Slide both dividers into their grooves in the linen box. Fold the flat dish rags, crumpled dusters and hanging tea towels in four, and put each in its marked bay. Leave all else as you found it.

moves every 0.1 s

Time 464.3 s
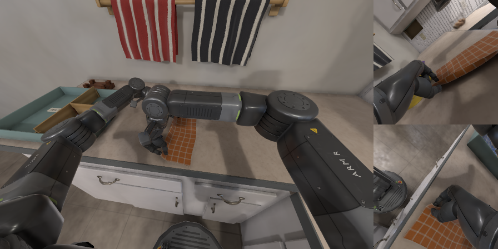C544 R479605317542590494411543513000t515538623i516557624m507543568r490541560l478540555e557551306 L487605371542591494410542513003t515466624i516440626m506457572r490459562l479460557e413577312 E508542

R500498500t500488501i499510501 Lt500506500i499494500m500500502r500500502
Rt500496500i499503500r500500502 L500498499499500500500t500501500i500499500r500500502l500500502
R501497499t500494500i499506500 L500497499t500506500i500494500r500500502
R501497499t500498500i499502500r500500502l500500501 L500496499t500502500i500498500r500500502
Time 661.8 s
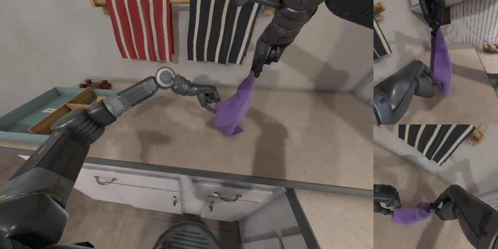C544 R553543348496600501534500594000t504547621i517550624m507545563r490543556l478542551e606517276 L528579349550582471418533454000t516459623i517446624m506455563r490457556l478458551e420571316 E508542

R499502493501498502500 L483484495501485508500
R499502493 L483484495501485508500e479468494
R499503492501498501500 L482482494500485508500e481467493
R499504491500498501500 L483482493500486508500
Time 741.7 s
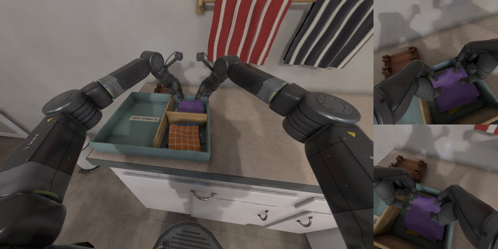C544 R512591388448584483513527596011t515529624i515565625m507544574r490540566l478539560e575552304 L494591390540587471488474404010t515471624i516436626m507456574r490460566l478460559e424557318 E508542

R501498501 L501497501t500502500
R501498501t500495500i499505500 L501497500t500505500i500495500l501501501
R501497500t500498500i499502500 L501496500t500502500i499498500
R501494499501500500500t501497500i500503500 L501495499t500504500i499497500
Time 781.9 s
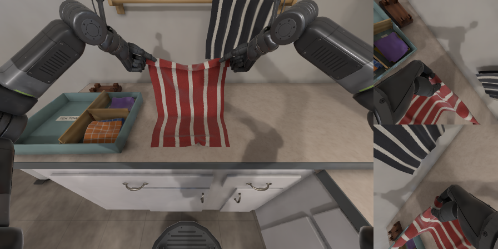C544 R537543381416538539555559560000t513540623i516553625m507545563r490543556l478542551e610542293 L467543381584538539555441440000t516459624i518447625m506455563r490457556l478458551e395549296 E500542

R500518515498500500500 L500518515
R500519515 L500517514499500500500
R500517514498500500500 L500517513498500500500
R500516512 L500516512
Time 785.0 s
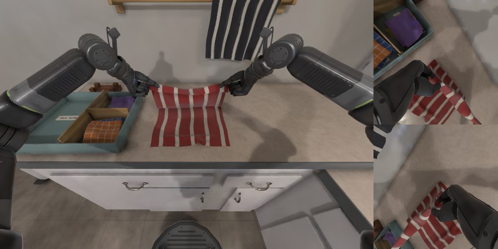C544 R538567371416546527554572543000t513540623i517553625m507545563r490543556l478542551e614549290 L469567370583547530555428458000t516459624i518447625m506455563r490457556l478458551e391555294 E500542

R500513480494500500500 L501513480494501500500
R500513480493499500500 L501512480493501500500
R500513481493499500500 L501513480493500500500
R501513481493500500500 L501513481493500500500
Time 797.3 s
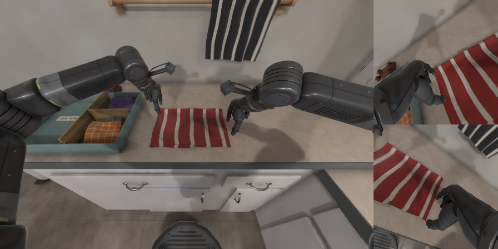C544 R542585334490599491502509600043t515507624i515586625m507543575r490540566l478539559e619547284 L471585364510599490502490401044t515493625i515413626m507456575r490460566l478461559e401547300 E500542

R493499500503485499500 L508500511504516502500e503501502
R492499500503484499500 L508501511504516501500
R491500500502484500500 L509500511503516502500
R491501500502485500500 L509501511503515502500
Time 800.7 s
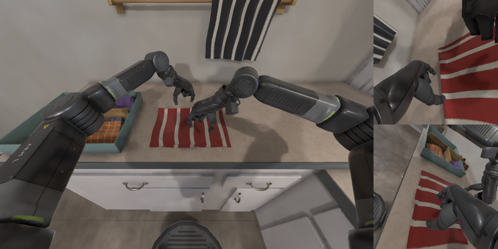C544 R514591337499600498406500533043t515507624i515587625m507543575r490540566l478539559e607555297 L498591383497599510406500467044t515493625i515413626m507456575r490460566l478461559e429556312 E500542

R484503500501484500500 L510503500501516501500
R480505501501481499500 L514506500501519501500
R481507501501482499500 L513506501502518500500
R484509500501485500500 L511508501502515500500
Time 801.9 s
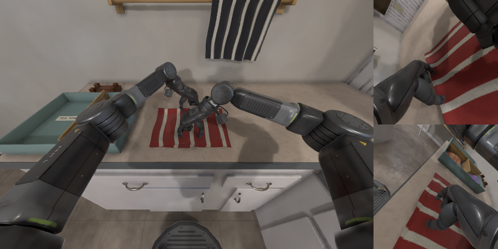C544 R504605337500600500400500499043t515507624i515587625m507543575r490540566l478539559e596564303 L505605384499599513400499500044t515493625i515413626m507456575r490460566l478461559e443563314 E500542

hold
hold
hold
R500500500 L499501499
R500502499 L500502499
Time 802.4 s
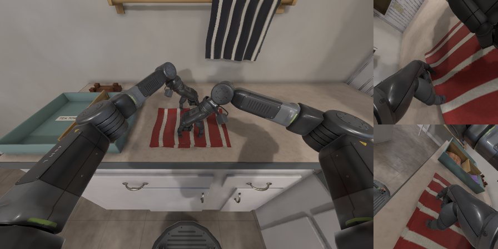C544 R505605338500600500400500500043t515507624i515587625m507543575r490540566l478539559e596564303 L505605384500599513400500500044t515493625i515413626m507456575r490460566l478461559e443563314 E500542

R500503499 L500503499
R499504499 L500503499
R499503499 L499503499
R499503499 L499503499
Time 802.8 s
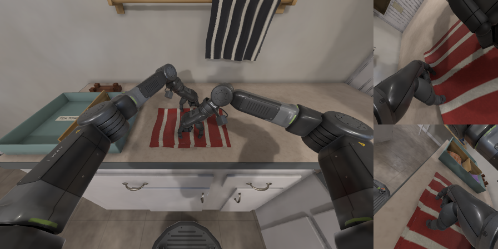C544 R505606338500600500400500500043t515507624i515587625m507543575r490540566l478539559e596565303 L505606384500599513400500500044t515493625i515413626m507456575r490460566l478461559e444564314 E500542

R499503499 L499503499t500496500i500503500m500501499
R500503499 L499503499t500490500i500509500m500501497r500500497l501499498
R500503499 L499504499t501484499i501515499
R500504499 Lt501488499i501512499m500500497r500500497l501499497
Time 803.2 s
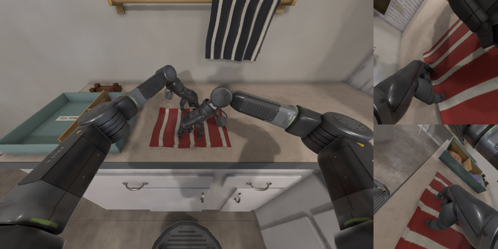C544 R505607338500600500400500500043t515507624i515587625m507543575r490540566l478539559e596565303 L505607384500599514400500500036t515488625i515416626m507457573r490460565l479461558e444565314 E500542

Lt500492499i501509499m500500497r500500497
Lt500495500i501506500m500500497r500500497l500500498
R500504499 L498504499t500498500i500504500m500500497r500500497l500500498
Rt501500501i500501500 Lm500500497r500499498l500500498
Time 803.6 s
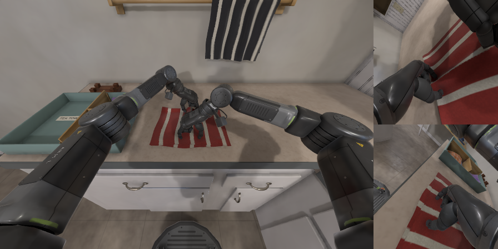C544 R504607338500600500400500500043t515507624i515586625m507543575r490540566l478539559e596566304 L505607385500599514400500500022t515478624i515425625m507457568r490460560l479460555e444565314 E500542

Lm500499499
Lm500500501r500499501l500500501
Li500502500m500500502r500500502
Rt501499500i501499500 Lt500501500m500500503r500500503l500500502
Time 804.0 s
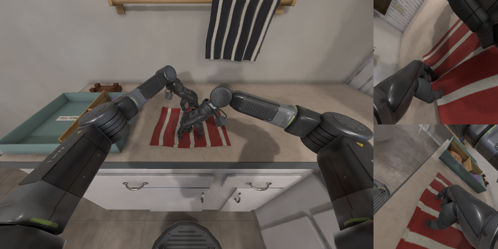C544 R504607338500600500400500500043t515507625i515587625m507543575r490540566l478539559e596565304 L505607385501599514400501500021t515477624i514425625m507457569r490459561l478460555e444565314 E500542

Rt501504500i501494500m500500499r500500499 Li500501500l500500502
R500504499500500500500t501509500i501490500m500500497r500500497l501500498 Lm500500502r500500502
Rt501511500i501488500
Rt500509500i500492500m500500497r500500497l501501497 Lt501502501m500500502r500500502l500500501
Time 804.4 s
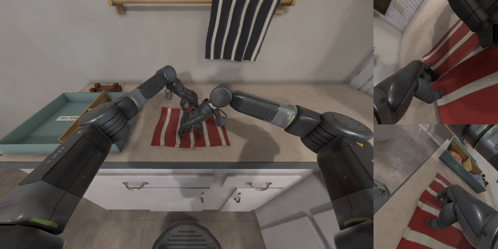C544 R504607338500600501400500500034t515511625i516578625m507543572r490540563l479539558e596565304 L505607385500599514400500500022t515478624i514426625m507457571r490459563l478460557e444565314 E500542

R500504499500500499500m500500497r500500497 Lt500503501m500500503r500500502l500500502
Ri500497499m500500497l500500498 Li500500501
R500503499i500498500 Lt501500500i501500500r500500502l501501502
Rt501500499i500502500m500500501r500500501l500500501 Lt501493499i502507499m499500500r499500500l501501500
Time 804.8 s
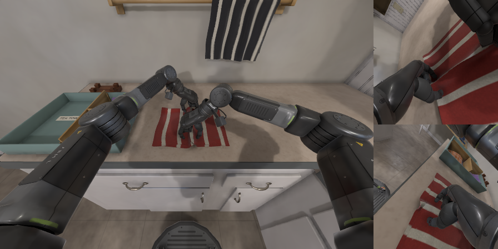C544 R504607338501600501400501500031t514514625i515576625m507543569r490540561l479539555e595565304 L505607385500599514400500500022t515478624i515425625m507457574r490459566l479461559e444565314 E500542

Rt501497500i500507501m500500504r500499503l500500502 L498503500t501486497i502513498m500500497r500500497l501500498
Rt501495500i500508500m500500505l500499503 Lt501485497i502515498r500500497
Rt500495500i499509500r500500502l500500502 L499503499t501490498i501510499m500500497r500500497l501500497
Rt500496500i500508500r500500502l500500502 Lt500498500i500503500m500500497r500500497l501500498
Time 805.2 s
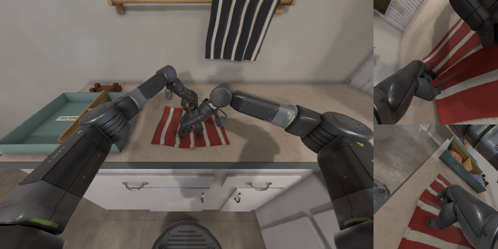C544 R504607338500600501400500500036t515511624i515582625m507543574r490540564l479539558e596565304 L505608385500599514400500500003t516465622i516438623m507457571r490459563l479461557e444565314 E500542

Rt500496500i500506500 Lt500501501i500499501m500500497l500500498
Ri500505500r500500502 L498503499t500502501i500498501m500500497r500500497l500500498
R500503499t500504500i500497500r500501501 L498504499t500503501m500500499r500500499
Rt501513499i501487500m500500498r500501499l501500499 Lt499506501i499496501m500500502r500500502l500500501
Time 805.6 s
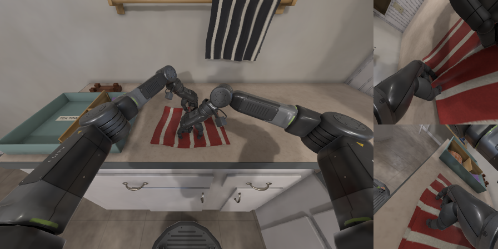C544 R504607338501600501400501500040t515509624i515585625m507543574r490540566l478539559e596565304 L505608385500599514400500500006t516467623i516437624m507457567r490460560l479461554e445565314 E500542

R500504499t501521498i501479499m500500497r500500497l501500497 Lt499509502i499493502m500499504r500501503l500500503
Rt502523497i502477497m500500497r500500497 Lt500509501i499492501m500499504r500500506
Rm500500497r500500497 Lt500508501i499491502m500499503r500499504
Rt500507499i501493499m500500497r500500497l501501498 L499504499t500508501i499491502m500500502r500500502l500500502
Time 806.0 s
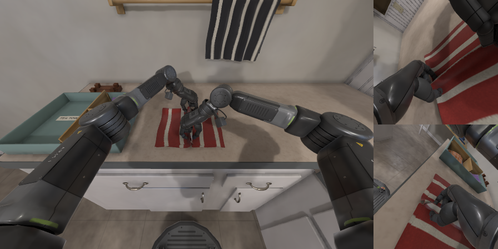C544 R505608338501600501400501500006t516532622i517562623m507543570r490540563l479539556e596565304 L505607385500599514400500500015t515474624i516433624m507456572r490460566l479461557e445565314 E500542

Rt500501501i500500501m500500497r500500497l501501498 Lt500507501i499492502m500500502r500500501
Rt499498502i499502502m500500497r500500497l500500498 Lt500506501i499492502l500500502
Rt499496501i499504501r500500499l500500499 L499504499t500501500i499494501
Rt499491502i499509502m500500502r500500502l501500502 Lm500500501
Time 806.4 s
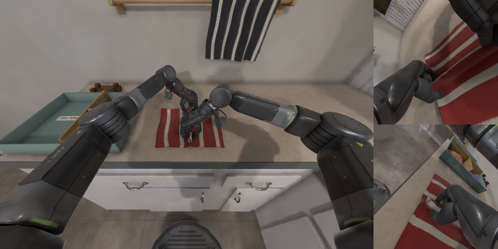C544 R505608338501600501400501500007t516532623i516563624m507543567r490540560l479540554e596565304 L505607385500599514400500500022t515480625i515430626m507456573r490460566l478461559e444565314 E500542

Rt499485502i499514502r500500504l500499503 L500503499t500498500
Rt499484502i499515502m499500507l500499505 Lt500498500
Rt500485501i499514501 Lt500496499i500503499
Rt500488500i499512500r500500502l500500502 L500504499t500491498i501509498m500500498r500500498l500500498
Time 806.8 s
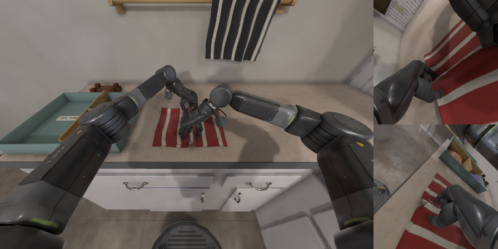C544 R504607338500600501400500500025t515519624i515574625m506543573r490540564l479539559e596565304 L505607385500599514400500500020t515478624i515430625m507456574r490460566l478461559e444565314 E500542

Rt501491500i500510500 Lt501488497i502513497m500500497r500500497l501500497
R500503499t500493500r500500502 Lt501488497i502513497
R500503499 Lt501492499m500500497r500500497l501499497
Rt500501500i500501500 Lt500499500i500502500m500500497r500500497
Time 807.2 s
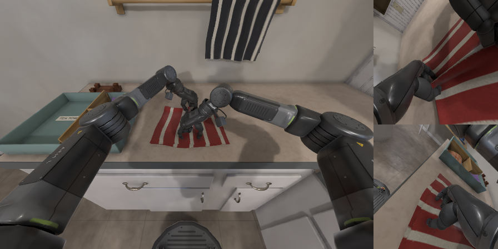C544 R504607338500600501400500500038t515510624i515582625m506543574r490540566l479539559e596565304 L505608385500599514400500500003t516466622i516442623m507456570r491460562l479460556e444565314 E500542

Rt501512500i501492500m500500499r500500499l500501499 Lt500502501i500499501m500500497l500500498
Rt501520498i501483498m501500497r500500497l500500498 L498503499t500503501i500498501m500500497r500500497l500500498
Rt502526496i502477497l501500497 Li500497502m500500497r499499498
R500504499t502519496m500500497r500500497l501501497 Lt500503502i499497502m500500499
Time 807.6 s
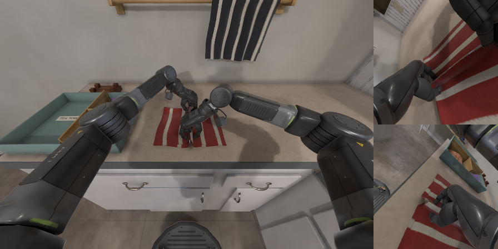C544 R505608338501600501400501500009t516531622i516564623m507543571r491540563l479539557e596565304 L505608385500599514400500500004t516468623i516441623m507456566r490460559l479460553e444565314 E500542

Rt501510498i501493499m500500497r500500497l501501497 Lt500503501m499500501r499499501l500500501
Rt500501501i500499501m500500497 Lt500504501i499494501r500500503l500500503
R500502499t499497502i499502501m500500497r500500497l500500498 Lt500505501i499492501m499499504r500500504
R500503499i499503502m500500497r500500497l500500498 L499504499t500505501i499491501m500499504r500500504
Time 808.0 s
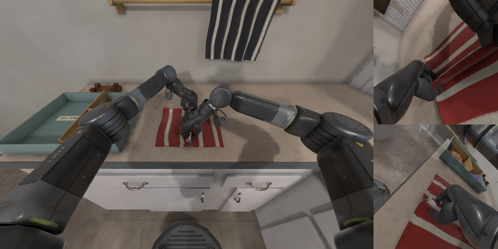C544 R504608338501600501400501500003t516535622i516561623m506543568r491540560l479540554e596565304 L505608385500599514400500500007t515469623i516439624m506456569r490460563l478460556e445565314 E500542

R500504499r499501498 Lt500506501i499491502m500499504r500499503l500500502
Rm500501499r499502500l500501500 Lt500507501i499492502m500500502r500500502
Rt499496501i499504501m500501501r499501501 Lt500503501i499496502m500501503r500500502l501501503
Rt499492502i499508501m500501503r500500502l500500502 Lt500500501
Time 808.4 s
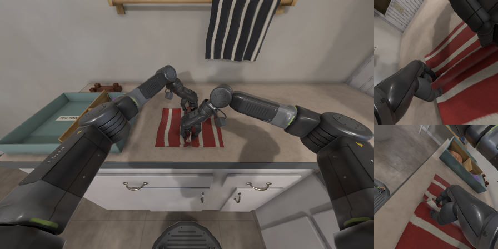C544 R504608338500600501400500500004t516534622i516561624m507544567r490541560l479541554e596566304 L505607385500599514400500500013t515473624i515436625m506456573r490459566l479460559e445565314 E500542

Rt499488502i499511502m500500504r500498503l501498503 L499504499t500493499i500502500m500501501r500501500l501501501
Rt499487502i499511502m500500504r500498504l501498504 Lt501487497i501508498m500500497r500500497l500500497
R501504500t499487501i499510501m500501503 Lt501489498i501506498
R501504499t499488501i499510501m500500502r500500502l500500502 L499503499t500496499i500503499m500500497r500500497l501500497
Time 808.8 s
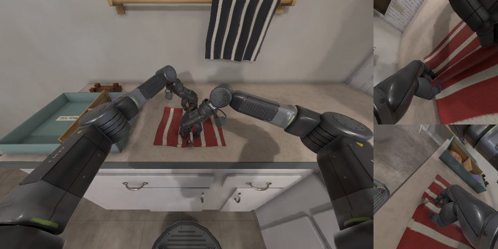C544 R504607338500600501400500500019t515523624i515570625m507545571r490539564l479539558e595565304 L505608385500599514400500500000t516464623i516440624m506456571r490460563l479461557e444565314 E500542

Rt500490501i499509501m500500502r500501502l500500502 Lt500501501i500499501m500500497r500500497l501499498
R500503499t500492501i499508501 L498503499t500503501i500498501m500500497l500499498
Rt501504500i500499500m500499502 Lt500501501i500499501r500499498
Rt501514498i501489498m500499500r500501499l500501499
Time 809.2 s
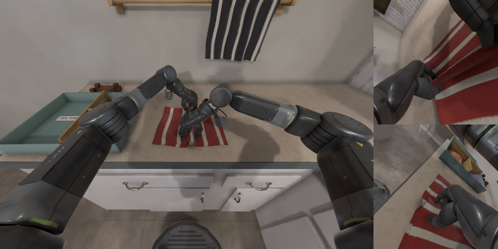C544 R504607338501600501400501500025t515519624i515574625m507544573r490540565l479539559e596565304 L505607385500599514400500500002t515465624i516440624m506456568r490459561l479460554e444565314 E500542

Rt502523496i503480496m500500497r500500497l501500497 Lm500500501r500499500l500500501
Rt502523495i503479495m500500497 Lr500500501
R500503499t502517496i502485496m500500497r500500497l501501497 Lt500501500m500500502
Rm500500497r500500497l501500497 Lt500502500i500498501m500500502r500500502l501501502
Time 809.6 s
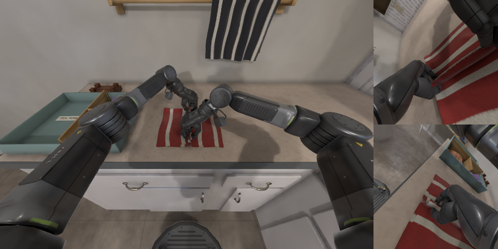C544 R505608338501600501400501500000t516539621i517556622m507544570r490540562l479540556e596565304 L505607385500599514400500500002t515465624i516440624m506456569r490459561l478460555e444565314 E500542

R500502499t500503500i500497500m500500497 Lt499504501i499498501m500501504r500500502l501502503
R500503499t500500501i500500501m500500497r500500497l500500498 Lm500501504
Rt499498501i499501501m500500497r500501497l500500498 Li499497501r500500502l500500502
R500504499t499497501i499502501m500500497l500501499 Lt500503500m500499502r500500502
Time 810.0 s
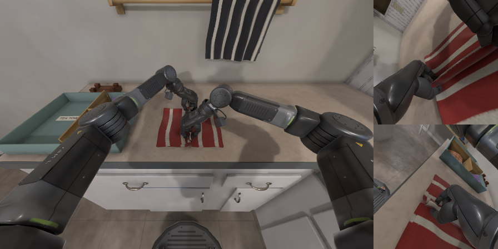C544 R504608338501600501400501500000t516539622i516557623m507544566r490540558l479540553e596566304 L505607385500599514400500500004t515467624i516440625m507457573r490459564l479461558e444565314 E500542

Rt499497501m500500499r500501500 Lt500498500i500499501r500501502l500499501
Rt499494502i499504502m500500502r500500503l500500503 Lt501493498i501504499m500499499r500501500l500500499
Rt499491502i499507502m499500508r500499504 Lt501487497i501509497m500500497r500500497l500500497
Rt499491502i499508502r500500507l500499506 Lt501487496i502512496l501500497
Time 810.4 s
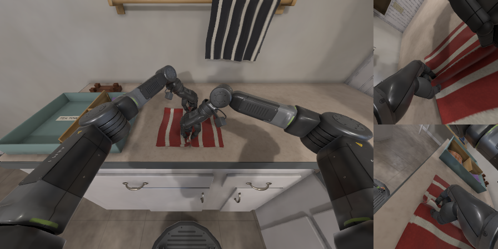C544 R504608338500600501400500500000t515536622i516558624m507543568r491540561l479540555e596566304 L505607385500599514400500500000t515463623i516442624m507456573r490460564l479461558e444565314 E500542

R501504499t499494502i499505502m499500506 Lt502484494i503515494m500500497r500500497
Ri499504501m500500503 L499504499t502485494i502514495m500500497r500500497l501499498
R501504499t500504500i500497500m500500501r499500500 Lm500500497l500499498
Rt501510497i501491497m500500497r499500497l501500497 Li502512495m500500497r500500497l500500498
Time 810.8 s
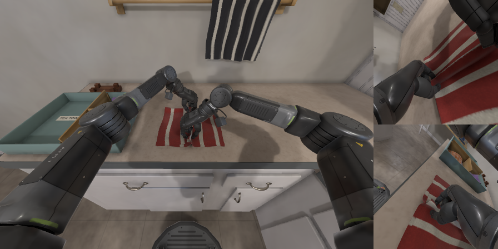C544 R504607338501600501400501500003t515534623i516560624m506543574r490540566l479539559e596565304 L505608385500599514400500500000t515461623i517446623m507456569r490460560l479460555e445565314 E500542

R500503499t502517494i503484494 Lt502484494i502513495m500500497r500500497l500500498
R500503499t502517494i503484494m500500497r500500497 L499503499m500500497l500499498
Rm500500497r500500497l501500497 Li502514495m500500497r499499498l500499498
R500503499m500500497 Lt502483494i503514494m500500497
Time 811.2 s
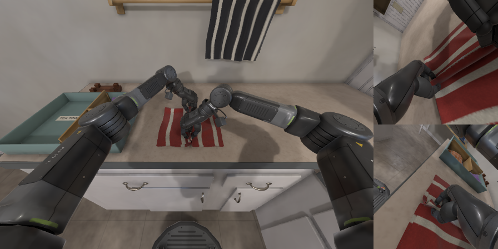C544 R504608338501600501400501500000t515540622i517555624m506544569r490540561l479539555e596565304 L505608385500599514400500500000t515461623i517446624m507456565r490459557l479459552e444565314 E500542

Rt502514495i502486494m500500497r500500497 Lm500499498l500499499
Rt502515495i502485494m500500497r500501497l500500498 Lt502482493i503514494m500499498r500499499
Rm500500497 Li502515494l500499499
R500504499m500500497r500501498l500501498 Lr500499499
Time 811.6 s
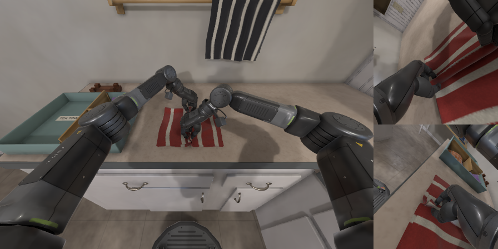C544 R504608338501600501400501500000t515540623i516556624m506544566r490541558l479539553e596565304 L505607385500599514400500500000t516461623i519446624m507455563r490458556l478458551e444565314 E500542

Rt502516494i503484494m500500497r500501498 Lr500498499
R500504499m500501498 Li500515493
Ri503484493m500501498r500501499l500501499
Ri503483493r500501499
Rl500501499 Lt501482493
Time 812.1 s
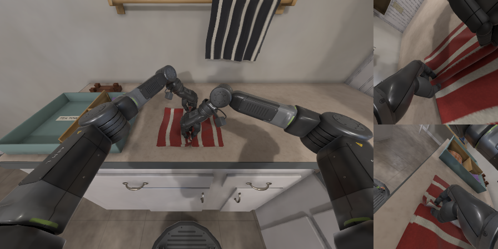C544 R504607338501600501400501500000t516540623i518555624m506545563r490542557l478541551e596565304 L505607385500599514400500500000t516461623i518446624m507455563r490457556l478458551e444565314 E500542

Rr499501499l500501499
R501504498499500499500i499484493
hold
hold
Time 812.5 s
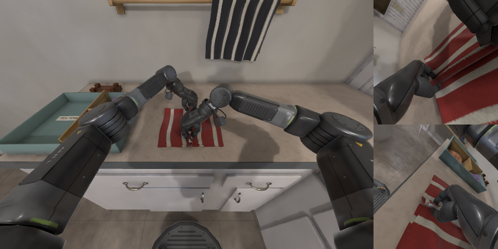C544 R504607338501600501400501500000t515540623i519555624m506545563r490543556l478542551e596565304 L505607385500599514400500500000t516461623i518446624m507455563r490457556l478458551e444565314 E500542

Rt502517494
hold
R501500499 L499500500
R501495499t503517493i502483492 L499495500
R501488499i502482492 L499487499
